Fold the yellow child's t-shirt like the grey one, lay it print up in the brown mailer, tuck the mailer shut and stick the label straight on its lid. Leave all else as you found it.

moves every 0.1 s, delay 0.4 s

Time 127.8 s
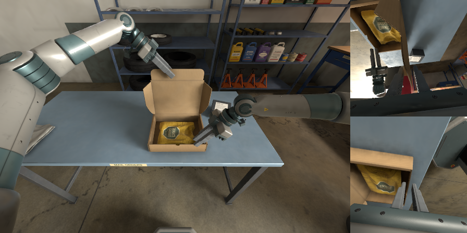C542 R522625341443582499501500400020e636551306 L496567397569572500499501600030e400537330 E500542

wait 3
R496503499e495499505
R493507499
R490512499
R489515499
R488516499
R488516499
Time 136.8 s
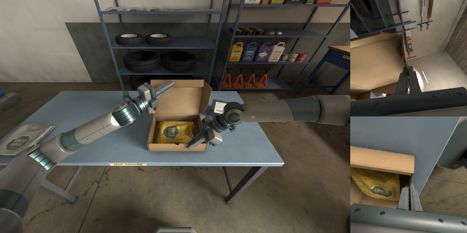C542 R515634341443582500501500400003e630554313 L496573390569490572500401487018e377604304 E500542

L500495498481501501500
L500496498487500501500
L500498499493500500500
hold
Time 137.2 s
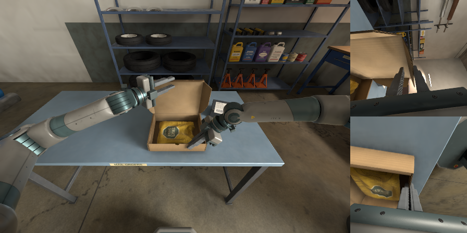C542 R515634341443582500501500400002e630554313 L496572390569509572499401514028e374588310 E500542

hold
hold
hold
hold
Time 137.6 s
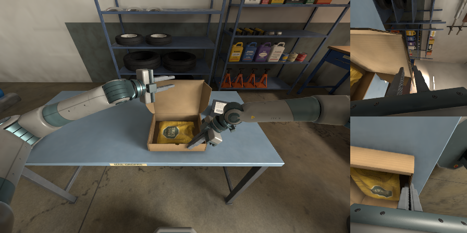C542 R515634341443582500501500400002e630554313 L496571390569520570500404528028e373578313 E500542

hold
L501498499
hold
hold
L500499499
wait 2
R499499499500500500518 L495497492499500500500
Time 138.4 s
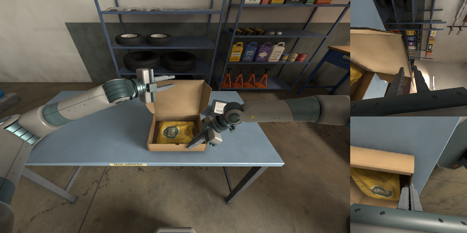C542 R515634341443582500501500400002e630554313 L496571390569520570500404528028e373578313 E500542

L489494486
L484491481499500500500
R500498499 L482491479499500500500e480489486
R503494499 L481492479498500500500
R507489499 L480494481497500500497
R510484499 L478496483496500501500
R511482499 L476497485493500501496
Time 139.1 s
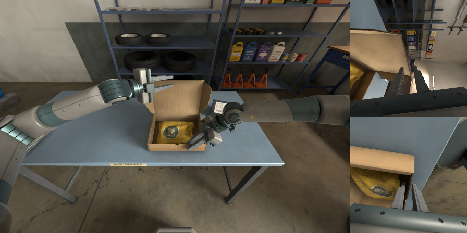C542 R515634341443582500501500400020e630554313 L493570387569521569500404529028e370576311 E500542

R512481499 L472499486491500501500
R513480499 L470500487489499501495
R514481499 L468501488488499501500
R515481499500500500497 L467501489487499502496e478474477
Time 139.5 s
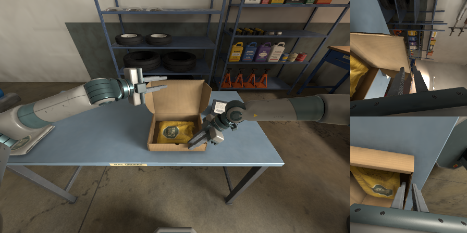C542 R517632341443582500500500400020e631553311 L487568381569523569500405532025e363572306 E500542

R516481501 L468501491486499502500e481474479
R518482503 L470501492486499502500e485477482
R519483507 L474502494486499502500e491482488
R520484511500500500497 L477503496486499502497e494486492
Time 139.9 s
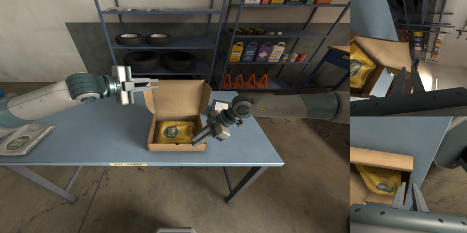C542 R521625341443582500501500400020e635550308 L477568377568531566500409543016e356566299 E500542

R521484515 L481504497486500502500e497487496
R522484517 L482504498485499502500
R522484519 L483505499485499502500
R521484520500500500496 L483507500485499502500
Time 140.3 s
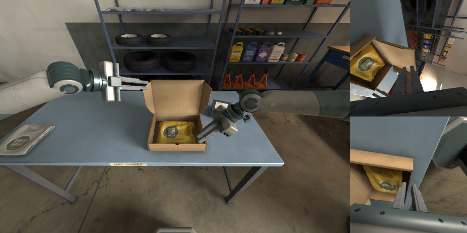C542 R527620343443582500500500400017e639548303 L467568375566543561501417556012e350558292 E500542

R521484521 L484508502486499501500
R520483521 L485508502486499501503
R519483521 L487508503486499501503
R518482520 L488509503485499502489
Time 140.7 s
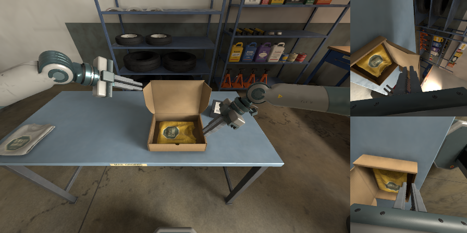C542 R534615348442582500500500400014e642547300 L460571374565554554502428570008e349554290 E500542

R517482520 L490510504485499502500
R517481520500501500497 L492510504486499502500
R517482521e495493505 L494510504486499502500
R516482521e494492506 L496509504486499502500
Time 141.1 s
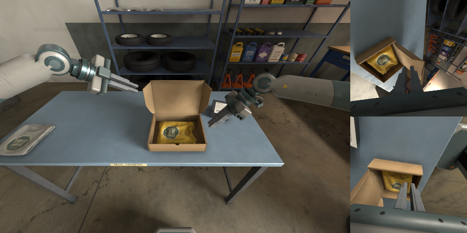C542 R541609357442582500500500400010e643546299 L455574375564564543502442582000e350553292 E500542

R515482521 L498509504487499502500
R513482521501500499495 L499509505487499502500
R511483521 L500509505487499502500
R508484521 L500509506487499501500
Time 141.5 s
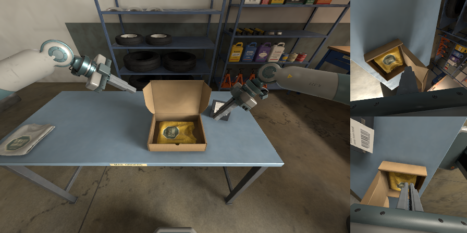C542 R546604363442582500500500400005e642545299 L452577377562571534502455589000e353552295 E500542

R505485521500500500500 L500510507488498501500
R503485521 L500510508489498501500
R500487520 L500510508489499502500
R499488519 L500509508489499502500
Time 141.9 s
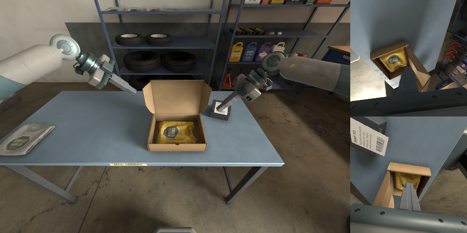C542 R551598370443582500500500400000e640542301 L451580379560577523502470595000e357551301 E500542

R497489518 L501508508490499501500
R496489518500499500500 L501508508491499501500
R495490517 L501508507491499501500
R494491515 L501507506492499501500e517497515
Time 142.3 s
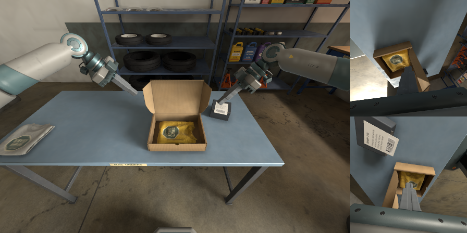C542 R552593377443582500500500400000e636540305 L451584381559580513501484599000e362551307 E500542

R496494510 L501504504
L501501501
hold
hold
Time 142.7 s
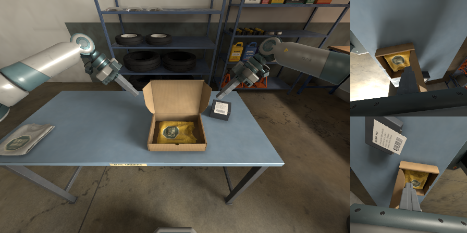C542 R551589384443582499501499400000e630539311 L452587385558582503500497600000e369551313 E500542

hold
hold
hold
L499500500
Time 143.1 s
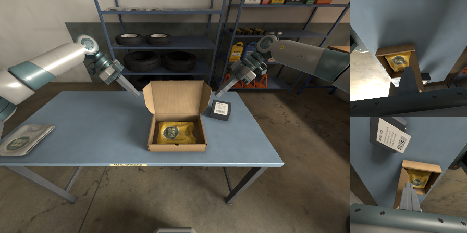C543 R550589386443582499501499400000e629539312 L452589386558582500499500600000e370551314 E500542

hold
hold
L500499499
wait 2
R496499499 L504499499
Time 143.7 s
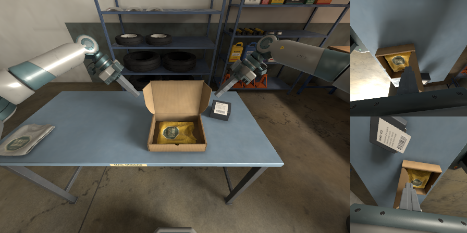C542 R550589387443582499501500400000e629539312 L452589386557582501499500600000e370551314 E500542

R492499499 L508499499
R488499500 L512499499
R487499500 L513499499
R488499499 L513499499
R489499497 L512499498
R489499496 L511499497
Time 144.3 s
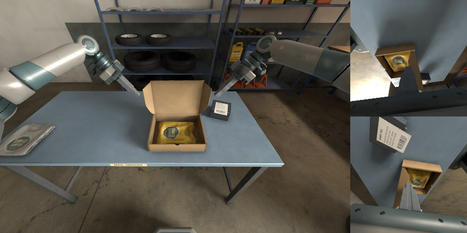C542 R549589387443582499501500400000e629539312 L453589386557582501499500600000e371551314 E500542

R489499496 L511499496500500500500
R488499497 L511499497
R489499498 L511499498
R489499498 L511499498
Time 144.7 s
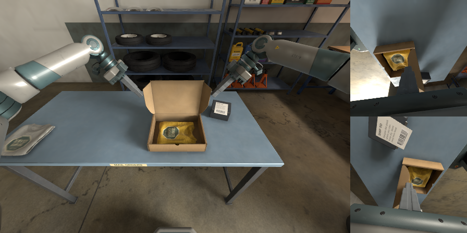C543 R545589387443582499501499400000e627539313 L457589386557582500499500600000e372551316 E500542

R489499499e493497504 L511499499
R490499499 L510499499
R491499499 L509499499
R492498499 L508499499
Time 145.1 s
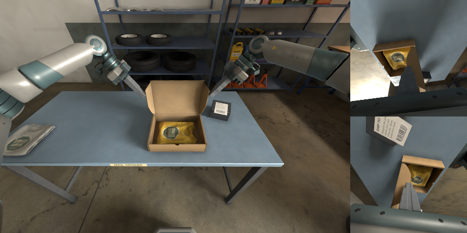C542 R542589386443582499501500400000e626539314 L460589386557582500499500600000e374551317 E500542

R492499499 L507499499
R493499500 L507499499
R494499500 L506499499
R494499499 L506499499
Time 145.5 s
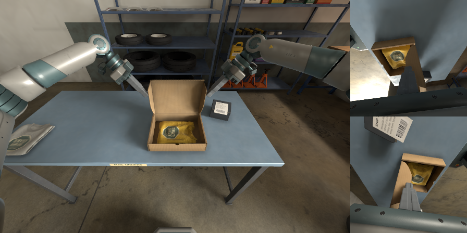C543 R538588386443582499501499400000e624537315 L464588385557582500499500600000e375551318 E500542

R495499499 L505499499
R496500497 L503499498
R498500496 L502500496
R499501492 L501501492
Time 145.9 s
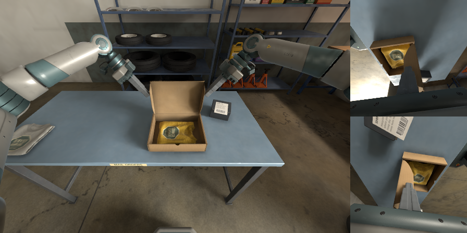C543 R536588386443582499501500400000e623537316 L465588386557582500499500600000e377551319 E500542

R500502489 L501502489e496501497
R500503486 L501503486e494500496
R499505484 L501504484
R499506482 L500506482
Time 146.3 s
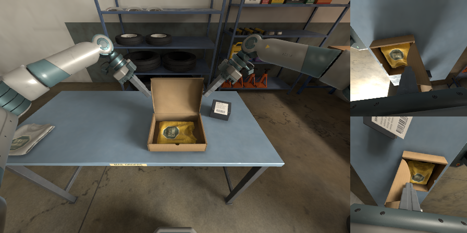C543 R535588386443582499501500400000e623537316 L466589385557582500499500600000e377551319 E500542

R499508480 L500508480
R500510479 L500509479
R500511479 L500510480
R500511480 L501511480
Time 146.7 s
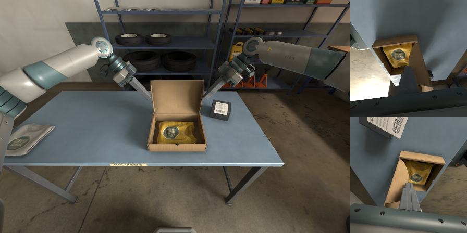C543 R535590382443582499501500400000e626537314 L467590382557582501499500600000e374551317 E500542

R499512480 L501512481
R499513481 L501513481
R499513481 L501514481
R499513483 L500513483
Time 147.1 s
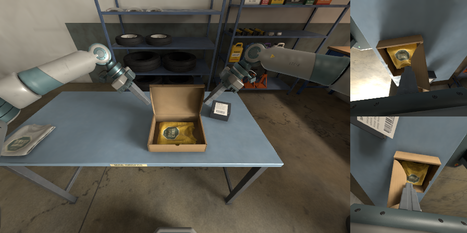C542 R535594375443582500501500400000e631539310 L467594375557582501499500600000e369554313 E500542

R500512485 L500513485
R499510488 L500511488
R500508491 L501509491
R500506493 L500506493
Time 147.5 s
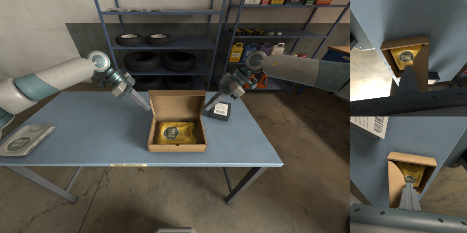C542 R535598370443582500501500400000e633541308 L467598369557582501499500600000e367556311 E500542

R500504495 L500504495
hold
R499501498
hold
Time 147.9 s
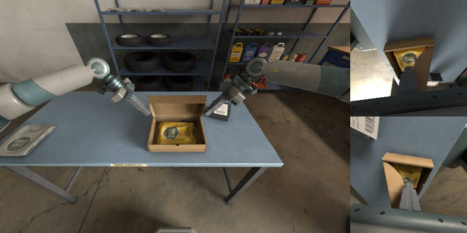C542 R535602366443582499501500400000e635542307 L467602365557582501499500600000e365558309 E500542

hold
R499501498501500500500 L501501498501500500500
R499502497502500500500 L501502497502500500500
R499504496504500500500 L501504496504500500500
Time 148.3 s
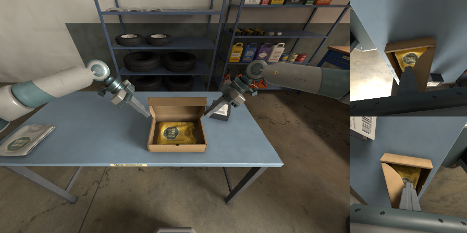C542 R535603365443582499501500400000e636543306 L467603364557582500499500600000e364558309 E500542

R500506495505500500500 L501505494505500500500
R500508493507500500500 L501507493506500500500
R500509492508500500500 L500509492508500500500
R500510492509500500500 L500510492509500500500
R499510492509500500500 L500510492509500500500
